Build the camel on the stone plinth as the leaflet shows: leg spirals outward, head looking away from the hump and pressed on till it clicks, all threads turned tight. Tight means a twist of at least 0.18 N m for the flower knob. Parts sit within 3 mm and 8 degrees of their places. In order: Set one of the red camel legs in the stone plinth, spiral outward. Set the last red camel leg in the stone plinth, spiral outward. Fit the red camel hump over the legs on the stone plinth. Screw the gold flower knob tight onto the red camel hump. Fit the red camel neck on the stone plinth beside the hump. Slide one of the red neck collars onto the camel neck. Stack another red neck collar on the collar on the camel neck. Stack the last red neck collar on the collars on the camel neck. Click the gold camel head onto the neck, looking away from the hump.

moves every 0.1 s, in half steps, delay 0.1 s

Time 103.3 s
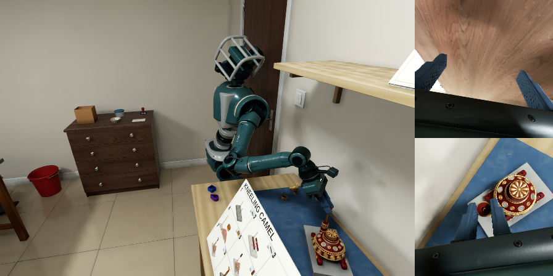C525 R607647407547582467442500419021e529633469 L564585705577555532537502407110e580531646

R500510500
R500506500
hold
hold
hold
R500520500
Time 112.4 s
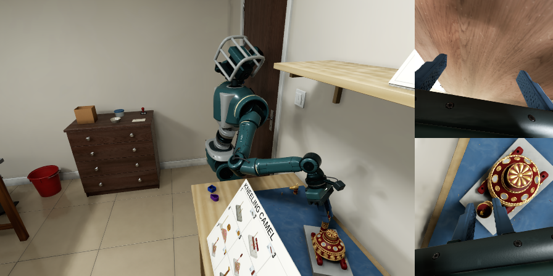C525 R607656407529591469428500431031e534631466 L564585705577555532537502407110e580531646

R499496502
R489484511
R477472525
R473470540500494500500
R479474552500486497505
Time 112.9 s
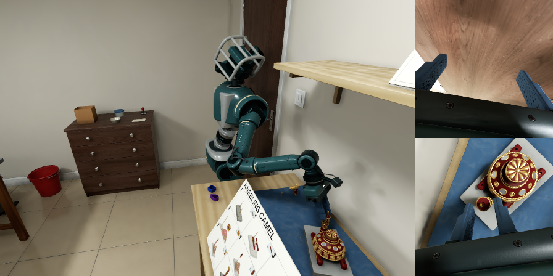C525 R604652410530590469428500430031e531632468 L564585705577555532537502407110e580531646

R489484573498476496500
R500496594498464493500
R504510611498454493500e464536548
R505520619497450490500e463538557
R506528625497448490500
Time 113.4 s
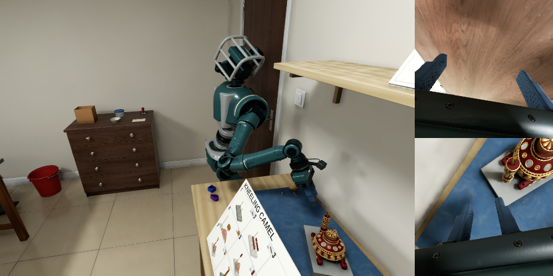C525 R603651434542588479453501412036e520639479 L564585705577555532537502407110e580531646

R506532625497448490500
R504532621497448490500
R503532615499450492500
R503528599498458493500
R502522581499466494500
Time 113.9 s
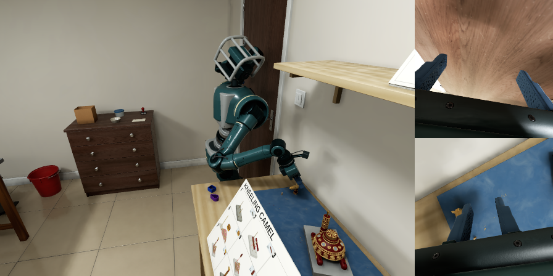C525 R604659466555584500498501400036e511645495 L564585705577555532537502407110e580531646

R501516554501476496500
R500510533500486497500
R500504516501494498500
hold
hold
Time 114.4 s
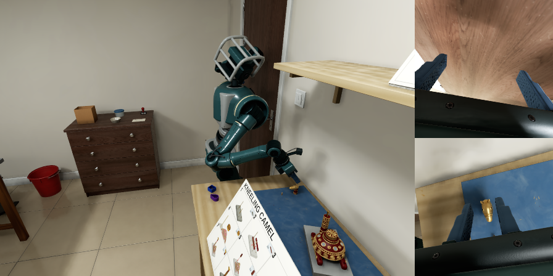C525 R604662477557582508513500401036e509645499 L564585705577555532537502407110e580531646

R513516500500498500500
R524532501
R520542501
R510548500
R503552500
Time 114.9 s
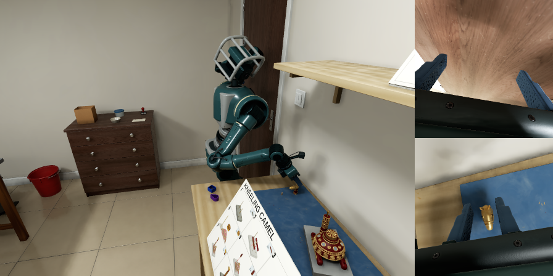C525 R608669477557582509515500401036e511648500 L564585705577555532537502407110e580531646

R500550500
R500542500
R500530500500500500464
R498516499
hold
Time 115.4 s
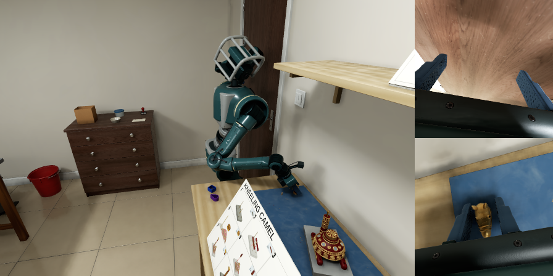C525 R608680477557582509515500401032e510649504 L564585705577555532537502407110e580531646

hold
hold
hold
R500496500
R500478500
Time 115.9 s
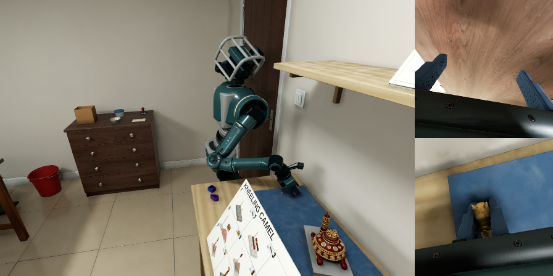C525 R608680477557582509515500401018e510649504 L564585705577555532537502407110e580531646

R500458497500504500500e504498488
R501454483500514500500e507500491
R503460467500526500500e513504490
R504460450500538500500
R502456436500550500500
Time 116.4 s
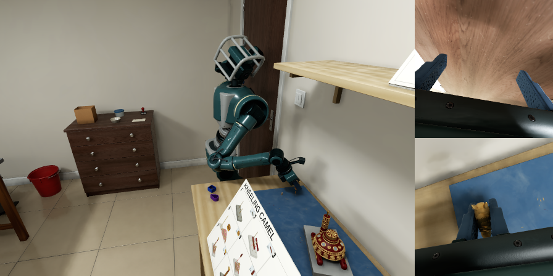C525 R608670472557582501501500400018e513650501 L564585705577555532537502407110e580531646

R501452427500558500500
R500452423500560500500
R499450420500562500500
R499450420500564500500
R498450422500564500500
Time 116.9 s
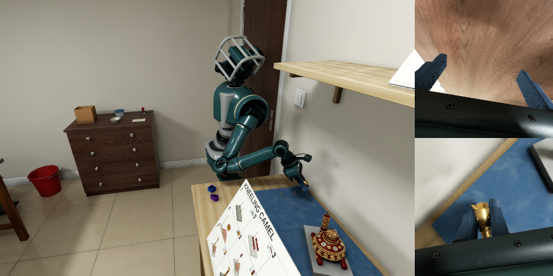C525 R608657452549582471448501415018e524652491 L564585705577555532537502407110e580531646

R496450421500564500500e544470428
R497450423502562501500e523440413
R496454425500562503500e517420411
R495462422500562500500e518414420
R496474421500562500500e523418432
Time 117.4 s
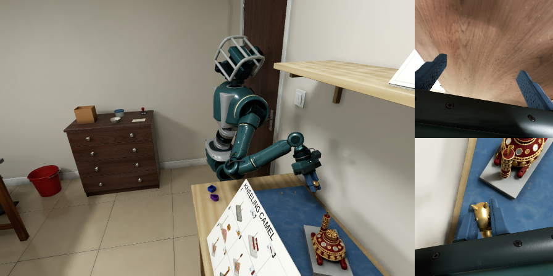C525 R607644430524582448409500458018e532636469 L564585705577555532537502407110e580531646

R496486421500562500500e537442450
R495496422500560500500e549462464
R495504432500550500500e538464471
R497506446500540500500e529464477
R497506462500528500500e522476485
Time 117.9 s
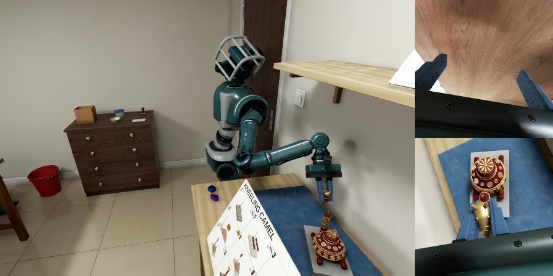C525 R606641410494582443400500510018e542623459 L564585705577555532537502407110e580531646

R499504476500518500500
R499502489500510500500
hold
hold
hold
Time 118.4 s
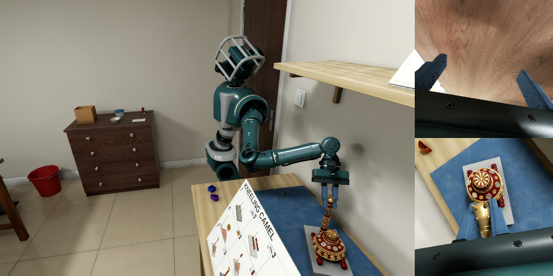C525 R605642406487582444402500522018e545621458 L564585705577555532537502407110e580531646

R500504500500498500500
R503508500500496500500
R503510500
R501510498
R501510498
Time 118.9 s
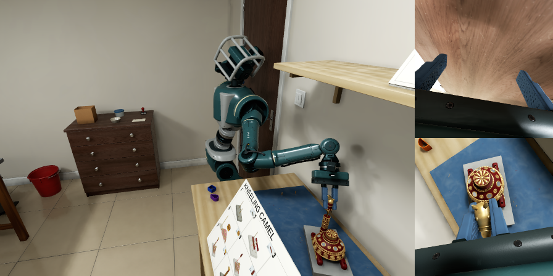C525 R606644406488582444402500520018e544622458 L564585705577555532537502407110e580531646

R500510500498498499500
R500510500
R500510500500500500500
R500512500
R500512500
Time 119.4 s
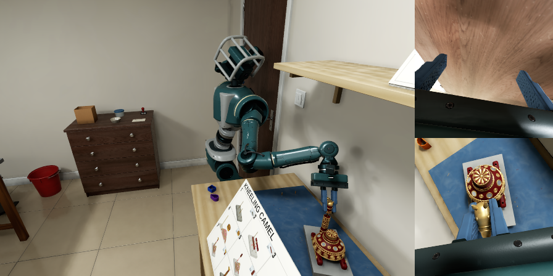C525 R606647406489582443402500520018e544623459 L564585705577555532537502407110e580531646

R500512500
R500514500
R500516500
R500514500
R501514498
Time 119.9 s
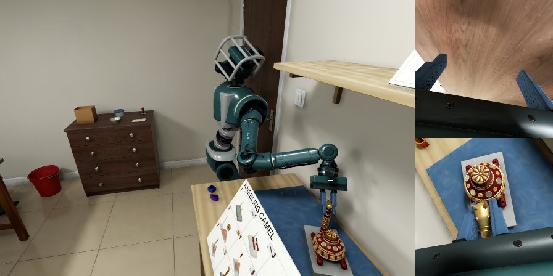C525 R606649406489581443402500520018e543623459 L564585705577555532537502407110e580531646

R500516497
R500520497
R498522499
R498518499
R498514499
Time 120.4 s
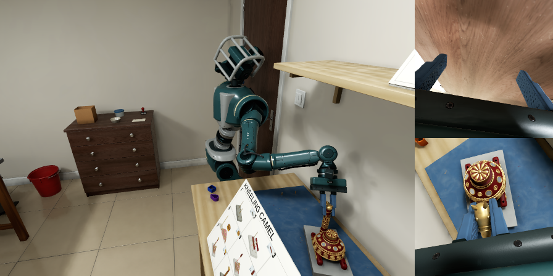C525 R606651406489581443402501520018e543624459 L564585706577555532537502407110e580531646

hold
hold
R501502498500500500500
hold
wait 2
R500500500
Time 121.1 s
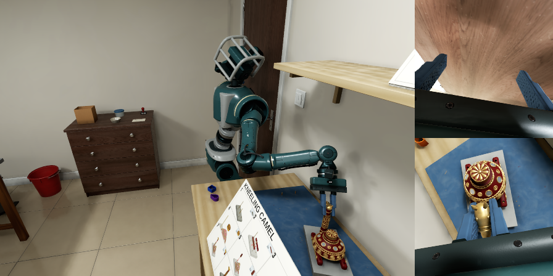C525 R606651406489581443402501520018e543624459 L564585705577555532537502407110e580531646

hold
hold
hold
R500500500500500500511
hold
hold
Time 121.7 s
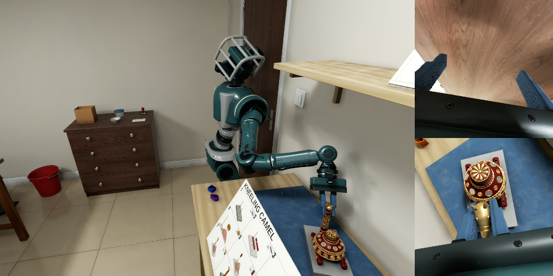C525 R606651406489581443402501520027e543624460 L564585705577555532537502407110e580531646

hold
R502498501
R501488508503500500500
R504474518
R505456527
R502444532499498502500
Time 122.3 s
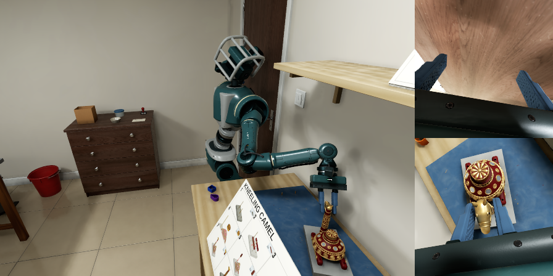C525 R606647408489582444402501520029e544623459 L564585705577555532537502407110e580531646

R491448537499494502500
R479456539499488502500
R469462542496484502500
R467468542496484502500
R474478533496488502500
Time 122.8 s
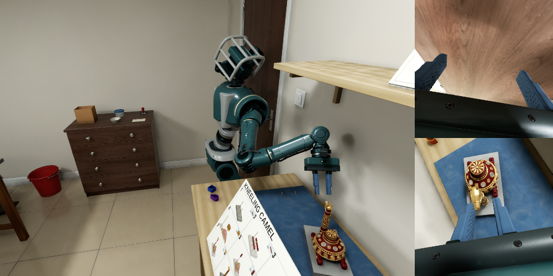C525 R602634419494580441401500510029e538624461 L564585705577555532537502407110e580531646

R483486522499492502500
R493494509499496502500
hold
R500500500500500500500
R500500500
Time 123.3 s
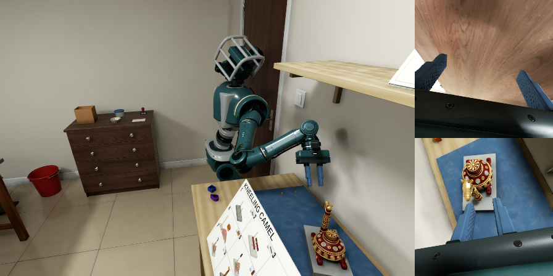C525 R599631423497579439400499505029e536625462 L564585705577555532537502407110e580531646

hold
hold
hold
hold
hold
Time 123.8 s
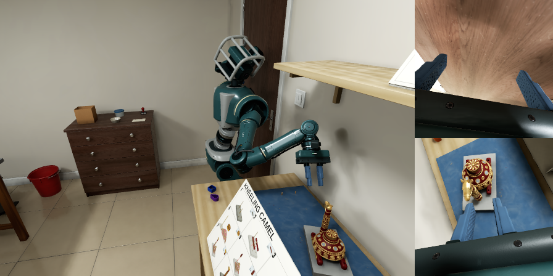C525 R599631423497579439400499505029e536625462 L564585705577555532537502407110e580531646

hold
hold
hold
hold
hold
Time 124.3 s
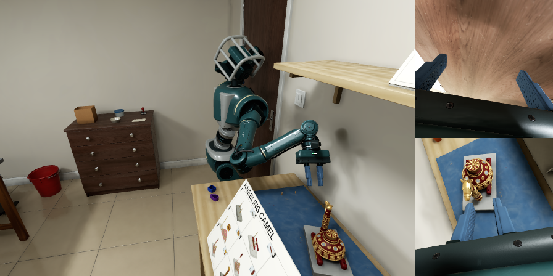C525 R599631423497579439400499505029e536625462 L564585705577555532537502407110e580531646

done
